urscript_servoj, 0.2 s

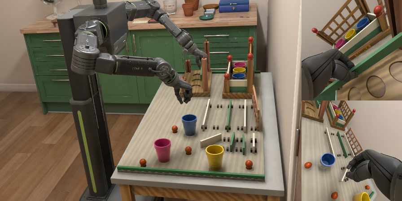R joints 93 75 -111 112 86 -36 -4, 481 -281 225, 0 0 -100, 76 64 0, 6, tips 12 30 104, 20 49 105, 5 49 106, -8 34 55, -18 33 50. L joints 63 78 -98 110 27 -40 77, 465 382 120, 2 0 -100, -99 -17 -2, 4, tips 12 -28 105, 17 -43 105, 3 -45 105, -8 -34 55, -18 -33 50. Torso joints 796. Base. Camera 780 -1673 910, -27 86 -43, 96 26 -10
servoj([1.6207, 1.3144, -1.9351, 1.9578, 1.5015, -0.6257, -0.0694]) # right
rq_move(236) # right
set_thumb([0.012, 0.030, 0.104]) # right
set_index([0.020, 0.049, 0.105]) # right
set_middle([0.005, 0.049, 0.106]) # right
set_ring([-0.008, 0.034, 0.055]) # right
set_little([-0.018, 0.033, 0.050]) # right
servoj([1.0983, 1.3667, -1.7180, 1.9188, 0.4651, -0.7032, 1.3356]) # left
rq_move(244) # left
set_thumb([0.012, -0.028, 0.105]) # left
set_index([0.017, -0.043, 0.105]) # left
set_middle([0.003, -0.045, 0.105]) # left
set_ring([-0.008, -0.034, 0.055]) # left
set_little([-0.018, -0.033, 0.050]) # left
set_torso([0.796])
set_base([0.000, 0.000, 0.0000])

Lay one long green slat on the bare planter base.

rq_move(235) # right
set_index([0.019, 0.049, 0.106]) # right
servoj([1.1739, 1.4361, -1.6752, 2.0006, 0.6179, -0.7632, 1.2056]) # left
rq_move(255) # left
set_thumb([0.013, -0.042, 0.100]) # left
set_index([0.017, -0.034, 0.101]) # left
set_middle([0.003, -0.042, 0.104]) # left
set_base([0.000, 0.000, 0.0002])
